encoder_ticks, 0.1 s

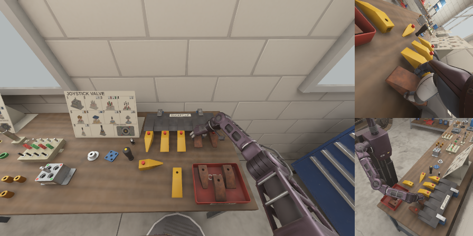R joints 57 14 -63 51 90 -67 -86, 560 2 60, 16 4 -99, -26 97 0, 38, tips 13 16 104, 20 66 105, 6 66 105, -8 33 49, -18 33 44. Torso joints 789. Base. Camera 130 19 651, 68 17 -71, 25 -97 0
2702,2205,1332,2625,3077,1290,1066,38,13,16,104,20,66,105,6,66,105,-8,33,49,-18,33,44,789,0,0,2048

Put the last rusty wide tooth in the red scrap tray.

2683,2242,1328,2710,3064,1296,1111,23,18,57,86,18,42,99,5,42,97,-8,34,47,-18,34,43,789,0,0,2048
